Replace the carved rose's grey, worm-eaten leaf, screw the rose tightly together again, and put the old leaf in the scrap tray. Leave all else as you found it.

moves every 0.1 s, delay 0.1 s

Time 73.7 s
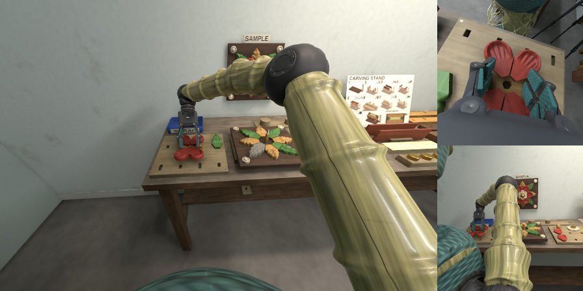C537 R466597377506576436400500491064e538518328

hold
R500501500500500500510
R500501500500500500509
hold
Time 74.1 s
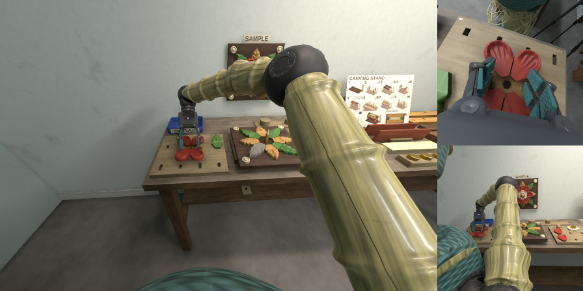C537 R466598377506576436400500491072e538518328

hold
R500498500
R500490500
R501481500e503494497
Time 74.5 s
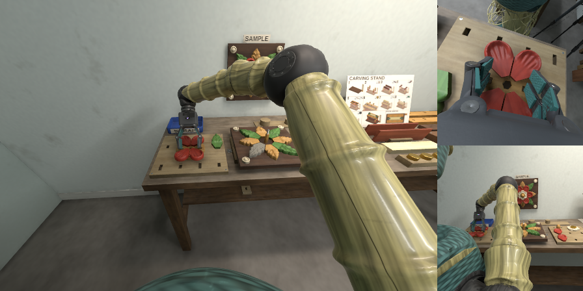C537 R466598377506576436400500491073e538518328

R503475499501499501500e506490495
R507473499501497503500e509487494
R513477497502493506500e517485493
R522483496504487510500e528484493
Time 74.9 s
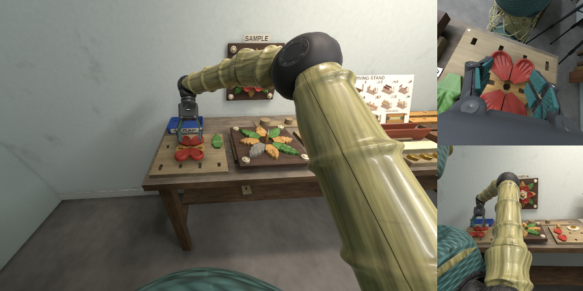C537 R468587377506578437401497487073e540514326

R532489496506479516500e543485493
R539494495508473520500e555487492
R542498494509467522500e561490491
R542499494510463522500e563495490
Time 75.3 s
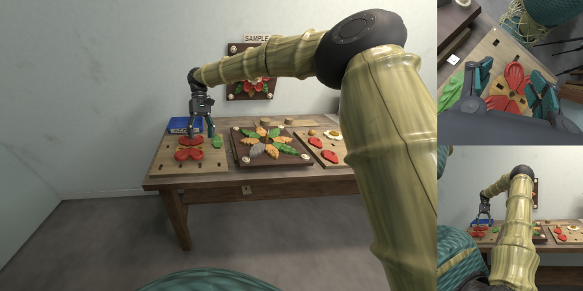C537 R483583375505585447415476453073e558507323

R541499495511461521500e563500489
R540499495511460519500e562504487
R539499495511459517500e559507486
R538499495511458515500e557510485
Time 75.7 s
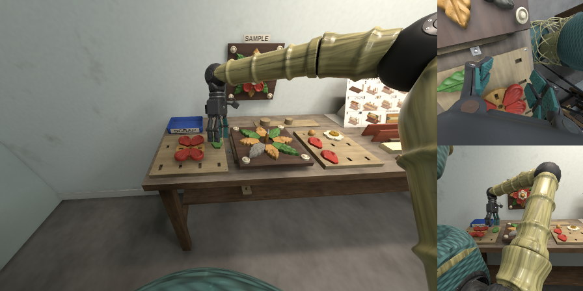C537 R498583373504593462458468415073e586507318

R539499495512458513500e556512483
R540499494512458511500e556514481
R543499494512457509500e555516478
R544500494511457506500e553518476
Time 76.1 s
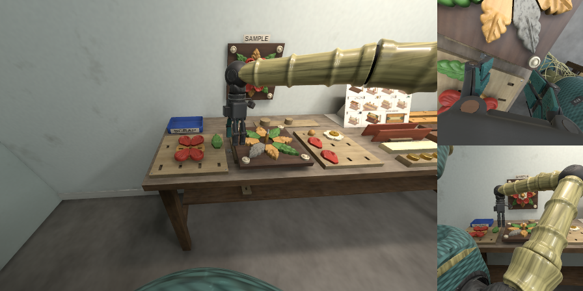C537 R518583370502599484532485407073e611512311

R541504494510464504500e547518477
R535509494508472502500e538516480
R523512496505482500500e525513487
R512514498502492500500
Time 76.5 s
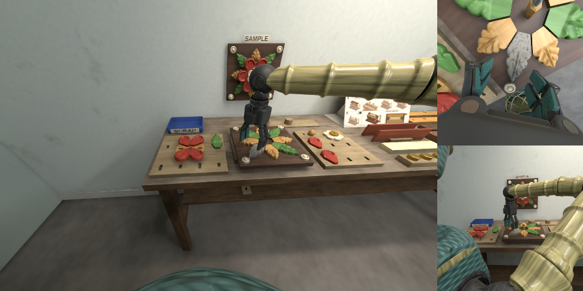C537 R534586368500600499574499433073e632519301

R504510500500497500500
R501503500
hold
hold
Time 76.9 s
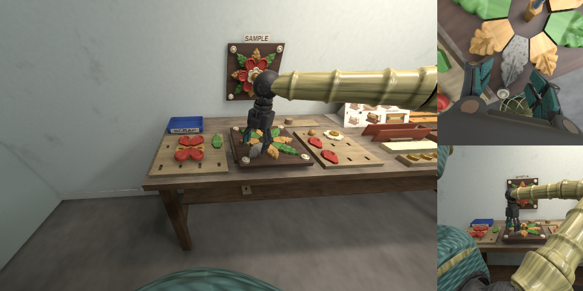C537 R536589368500600500577500437073e635522300

R500500500500500500488
hold
hold
hold
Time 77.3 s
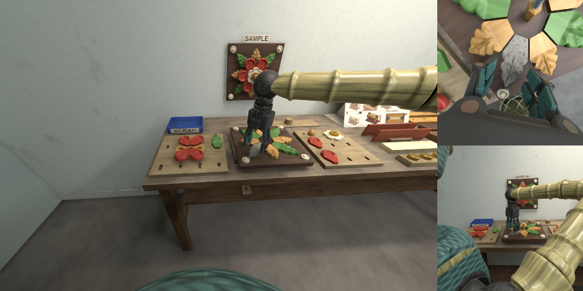C537 R536589368500600500577500437061e635522300

R499501500
R499508499
R499516498
R500517498
R500514499e502507503
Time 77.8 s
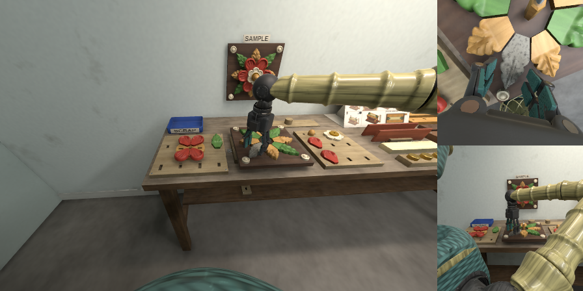C537 R536592367500600500577500436061e635523301

R500508500e501506503
hold
hold
hold
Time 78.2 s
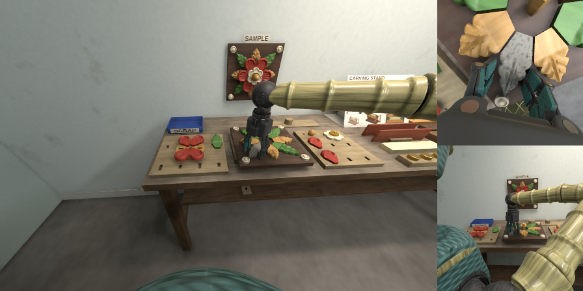C537 R536596367500600500577500437061e636525301

hold
R500500500500500500474
hold
hold
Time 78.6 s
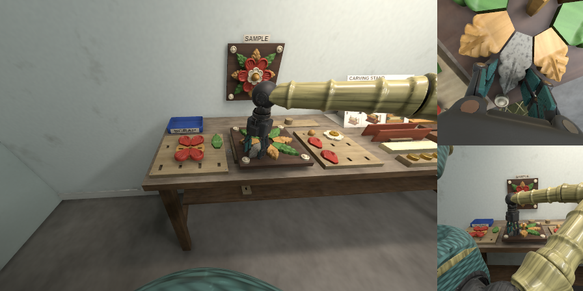C537 R536596367500600500577500437052e636525301

hold
R499499500
R499494500
R500486500
R499477500
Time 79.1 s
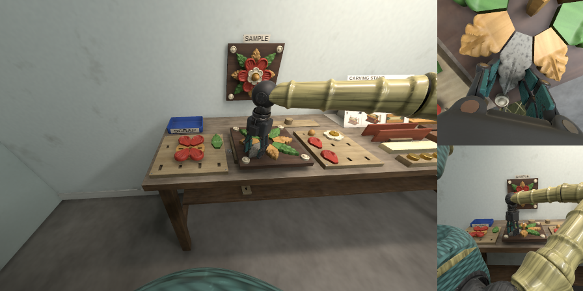C537 R536595367500600500577500437051e636525301

R498471501e496489496
R491472506501501499500e490490502
R484477512501503499500
R473488520502505500500
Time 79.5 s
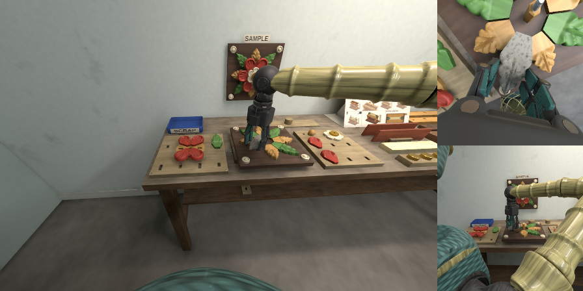C537 R535584368500600501577500436051e634520300

R465496526503507501500e468493522
R460501530504508501500e464496525
R457503532505510501500e460497526
R455504533506511501500e458497525
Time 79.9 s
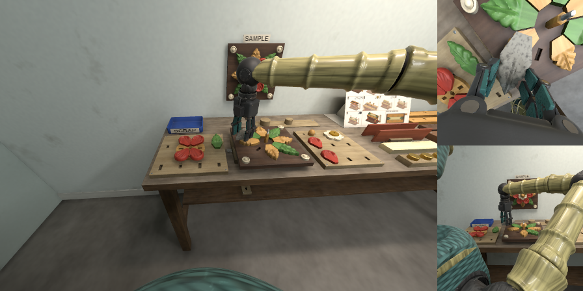C537 R521581378500600504570503429051e620517309

R455505534507511501500e457498523
R455505534507512502500e457499521
R456505533507513503500e457500519
R455504533507513503500e456501518
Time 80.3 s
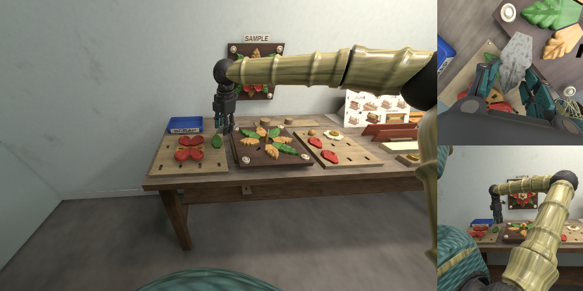C537 R502583393500599511557509418051e601516319

R455504533507513503500e454503517
R455504534507512503500e453504515
R456505534507512504500e453505514
R456504533506512504500e452507513
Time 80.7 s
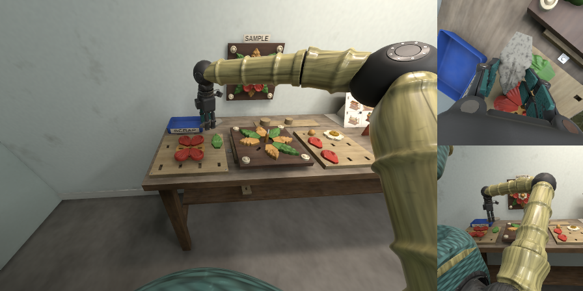C537 R485584405499598519542518411051e580517326

R456504533506512504500e451510512
R455505533506511504500e449513511
R456505533506510503500e448516509
R459504531506509503500e450518508
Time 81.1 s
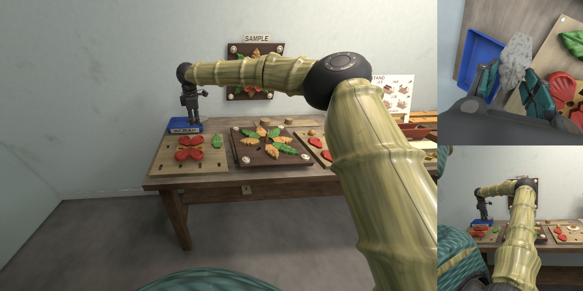C537 R463586421497596527522527406051e558522331

R463504528505507503500
R472503521504505502500
R481502514503503501500
R491501507
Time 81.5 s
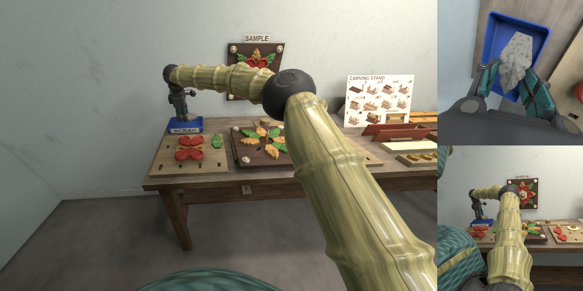C537 R447588433497595532511533406051e538530333

hold
R501500501
hold
R500501501
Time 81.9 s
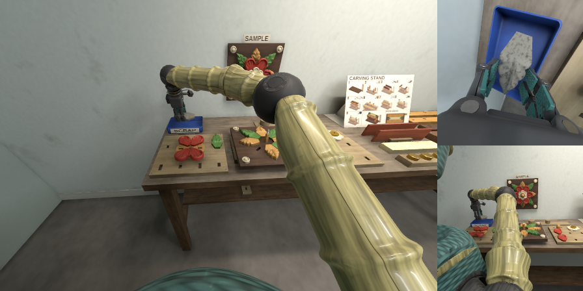C537 R444588435497594534510534407051e535531334

R500509504
R500519507
R500527506e501517506
R500528502
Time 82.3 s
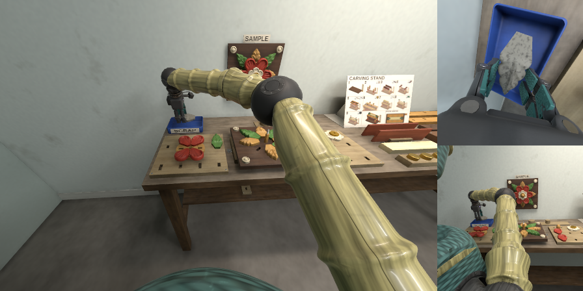C537 R444591436497594534510534407051e534534335

R500523500
R500515500
R500508499
hold
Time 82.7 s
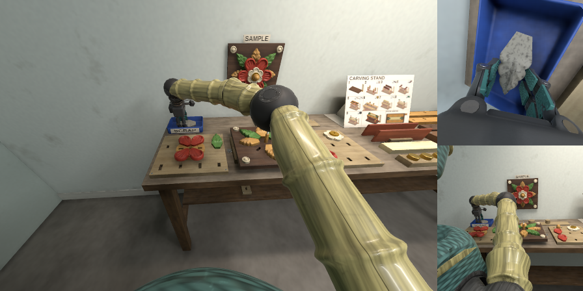C537 R445602437497594534510534407051e534538336

hold
hold
R500500500500501501516
hold
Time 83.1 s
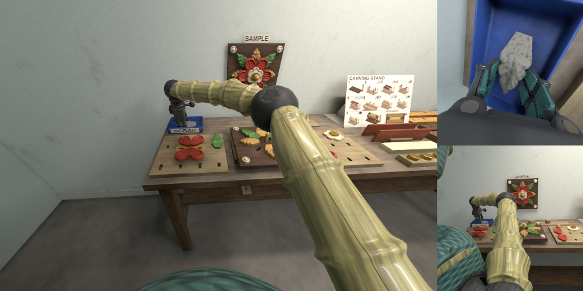C537 R445603437497594534510534407051e535538336

R500499500500500500500
hold
R500499500
R500492500
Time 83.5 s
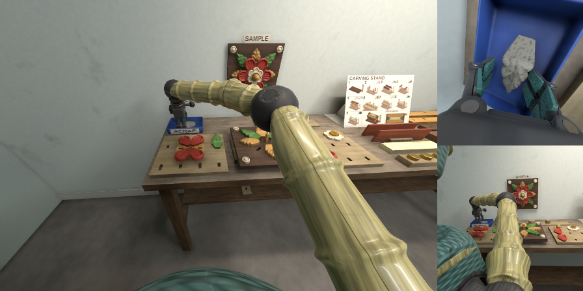C537 R445603437497594534509534406068e535538336

R500483500
R501473499500501500500
R504468497499502501500e502487496
R510471492498505502500e511485496
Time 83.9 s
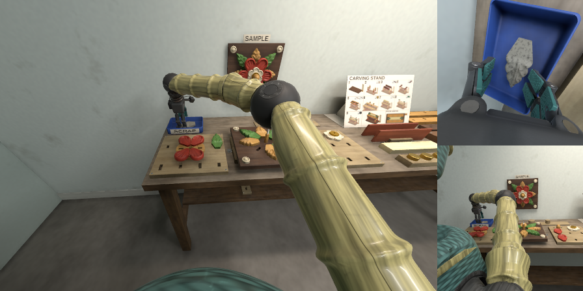C537 R445594437497594534508534406068e534535335

R517479488497511503500e519483495
R526486482496519506500e530479495
R533492476493526508500e537479494
R539495471491534509500e540479492
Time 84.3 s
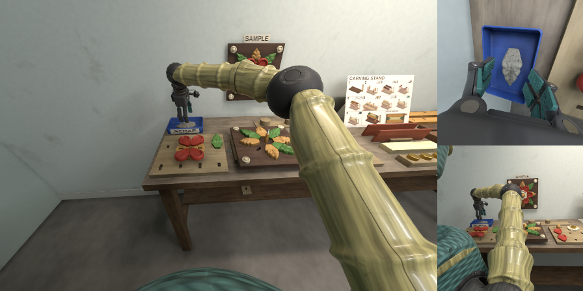C537 R452587432497595531491531405068e543527333

R541496469489541509500e540479490
R542497468489544508500e538478488
R542497468489544507500e535479487
R542497468489544506500e533480486
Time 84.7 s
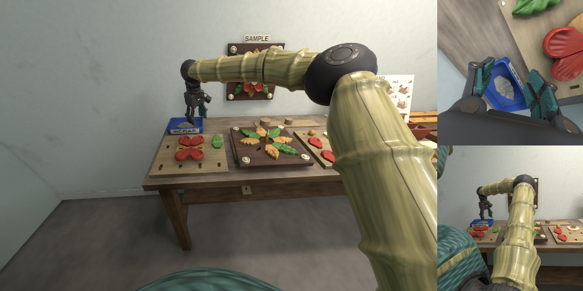C537 R470585419499598519437514424068e560517329

R542498469489542504500e531480484
R538501472490534502500e527483485
R531504477492526501500e523488488
R523511483495518500500e517495493
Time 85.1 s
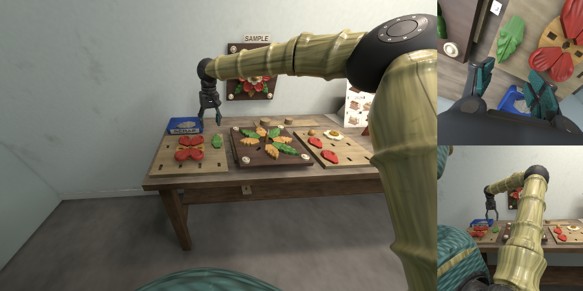C537 R487584406499600506404501472068e574508322

R516517488497512499500e512499497
R509521493498506499500
R503519497
R501512499499500500500
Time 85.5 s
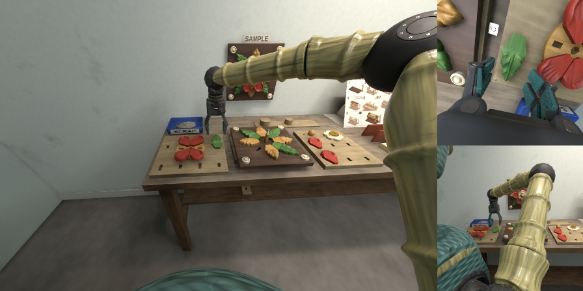C537 R495592401500600501400500492068e580507320

hold
hold
hold
R500510500500500500494
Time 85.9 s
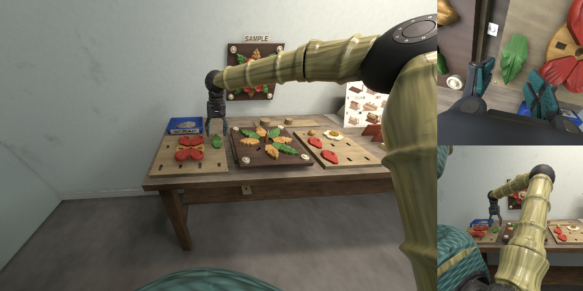C537 R495594401500600500400500491068e580508321

R500520500500499500500
R500522500
R499516500e502508504
R500508499
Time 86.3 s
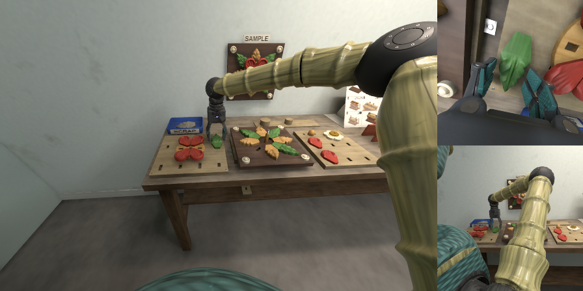C537 R495601401500600500400500491062e580510322

R500503500
hold
hold
R500500500500500500473
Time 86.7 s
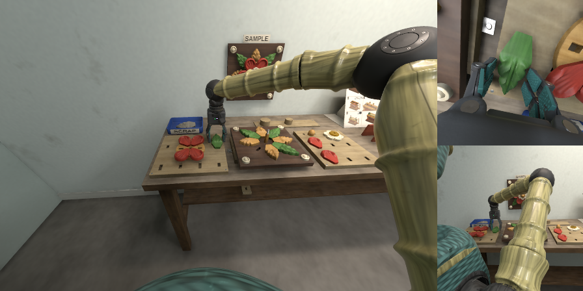C537 R495603401500600500400500491062e580512323

hold
hold
hold
R500498500
R500492500
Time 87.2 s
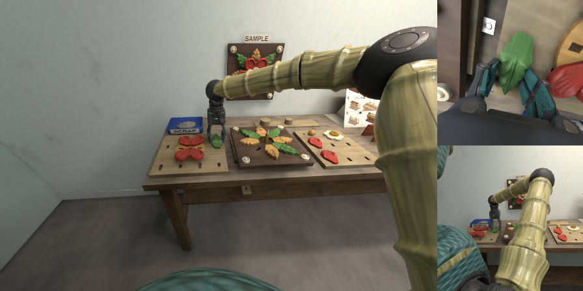C537 R495603401500600500400500491051e580512323

R500484500
R500473499
R500465499e501489492
R502465499500498500500e504490492
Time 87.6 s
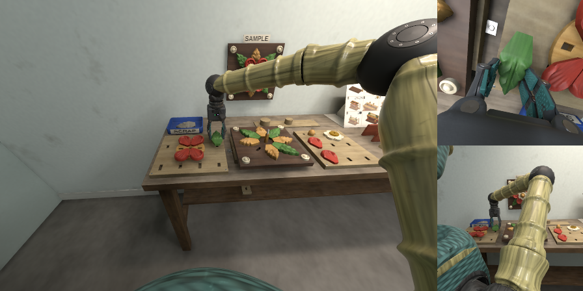C537 R495596401500600500400500491051e580509321

R506470497500495500500e506491492
R510477491500487500500e514493491
R515483486500479500500e523497491
R521489483500471500500e531502492
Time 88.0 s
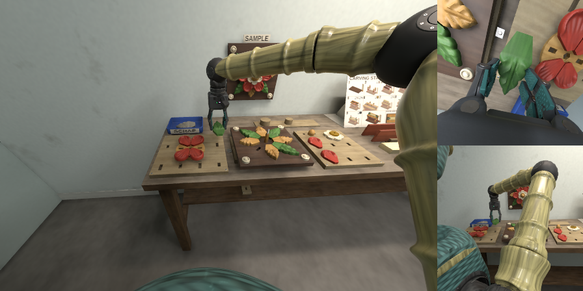C537 R498583399500600500402500481051e584505317

R523495480499464500500e535507492
R523499481499462499500e534511494
R522500482499462499500e532512494
R520500483499461500500e531513494
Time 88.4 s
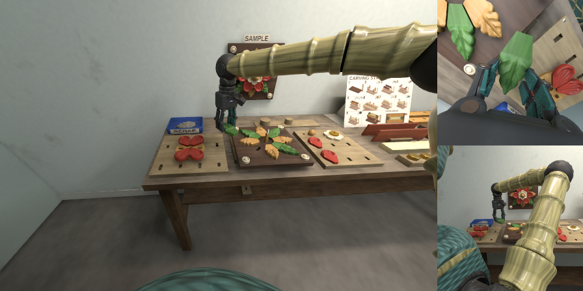C537 R506580392500600501419500441051e598507314

R519499483500461500500e530514494
R519500484500461500500e529514494
R519500484499461499500e527514494
R519500483499462499500e527515493
